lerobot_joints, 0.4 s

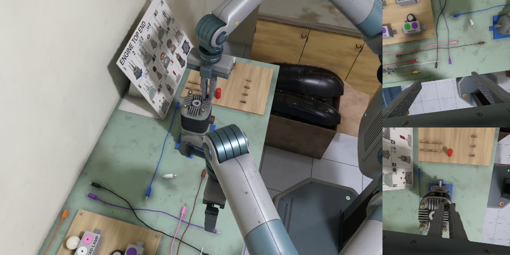R joints 127 6 -127 84 -47 68 151, 628 -2 1043, 0 0 -100, -100 7 0, 12. L joints 116 63 -92 111 -71 105 -129, 505 376 1100, 0 0 -100, 1 -100 0, 128. Torso joints 651. Base. Camera 466 737 1924, 16 -55 -82, -96 -29 0
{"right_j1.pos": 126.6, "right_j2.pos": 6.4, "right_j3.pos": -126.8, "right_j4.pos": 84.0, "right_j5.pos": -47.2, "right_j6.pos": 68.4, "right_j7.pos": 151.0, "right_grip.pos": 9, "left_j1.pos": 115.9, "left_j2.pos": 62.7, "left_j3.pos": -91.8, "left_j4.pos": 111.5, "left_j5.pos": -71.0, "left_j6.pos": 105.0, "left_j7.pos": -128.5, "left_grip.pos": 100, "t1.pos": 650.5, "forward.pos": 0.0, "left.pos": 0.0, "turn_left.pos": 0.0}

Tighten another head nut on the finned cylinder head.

{"right_j1.pos": 121.4, "right_j2.pos": 9.5, "right_j3.pos": -117.8, "right_j4.pos": 83.8, "right_j5.pos": -55.6, "right_j6.pos": 74.5, "right_j7.pos": 108.1, "right_grip.pos": 21, "left_j1.pos": 115.9, "left_j2.pos": 62.7, "left_j3.pos": -91.8, "left_j4.pos": 111.4, "left_j5.pos": -71.0, "left_j6.pos": 105.0, "left_j7.pos": -128.6, "left_grip.pos": 100, "t1.pos": 650.5, "forward.pos": 0.0, "left.pos": 0.0, "turn_left.pos": 0.0}
